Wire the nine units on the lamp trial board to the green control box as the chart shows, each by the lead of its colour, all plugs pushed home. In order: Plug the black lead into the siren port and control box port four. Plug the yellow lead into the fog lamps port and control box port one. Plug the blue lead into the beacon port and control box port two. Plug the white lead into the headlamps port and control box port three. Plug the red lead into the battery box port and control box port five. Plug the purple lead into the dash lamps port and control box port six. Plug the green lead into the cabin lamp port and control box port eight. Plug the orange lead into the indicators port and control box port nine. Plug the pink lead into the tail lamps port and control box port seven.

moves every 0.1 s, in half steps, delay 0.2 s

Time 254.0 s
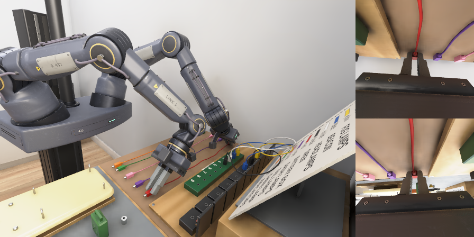C520 R488593352451571449572500431011e458501371 L569593436549571551428500569011e498493435

R518410508513514486500 L486408478486480512500
R524406510515516482500 L483404473481474515500
R528408510517518481500 L484406470477472517500
R527416508519518480500 L483416468476472515500
R528426505518518479500 L483426468475472514500
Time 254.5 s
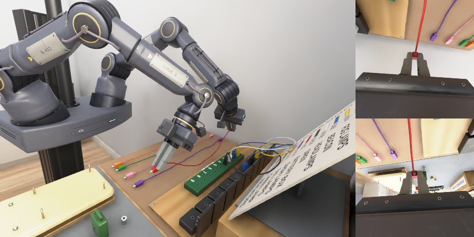C520 R493572354455581462564500423011e453486367 L566572431534581549417501556011e496481442

R531432506516518475500 L483432468475472512500
R531440506514516476500 L484440470475472512500
R532444505514516476500 L483444468474472510500
R533450502514518476500 L483450468473474508500
R534454499515518473500 L484454468472474507500
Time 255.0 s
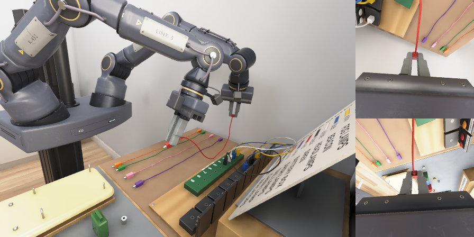C520 R501554355469593481552500414011e445476361 L562555423513593535406500534011e495476448

R537456500514516472500 L484456468470474508500
R537460500512516473500e482490476 L484460468471474505500
R537464500512516473500 L485464465470476503500
R539466497511516471500 L485468465470476503500
R539470497511516471500 L485470465469476501500
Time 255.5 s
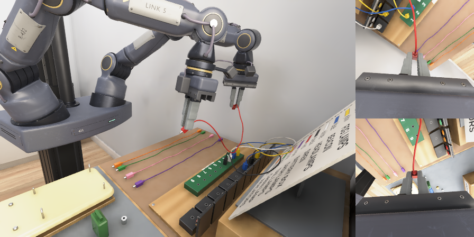C520 R511543356489599496538500407011e440471357 L559543415502599511401501511011e495473453

R539472497509516470500 L488472466470476499500
R541474496509516470500 L487472464470476499500
R543476495509516470500 L487476464470476499500
R544478494508514468500 L489478460469476497500
R544480494506514469500 L490480457469476494500
